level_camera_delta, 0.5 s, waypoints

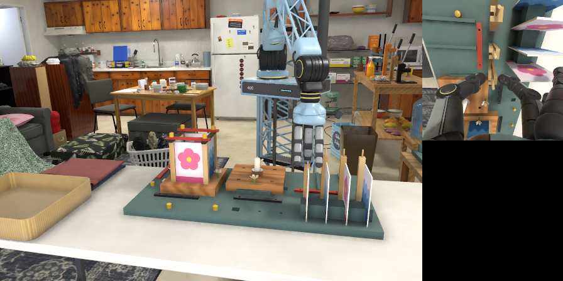R 301 371 1090, -1 100 -5, -24 -5 -97, 25, tips 0 -26 175, 30 122 159, 0 21 177, -30 124 158. Base. Camera 542, -1 27 96, 100 3 0

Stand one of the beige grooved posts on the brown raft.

R501502500500501500499t500502501i500502498m500499501r500501499
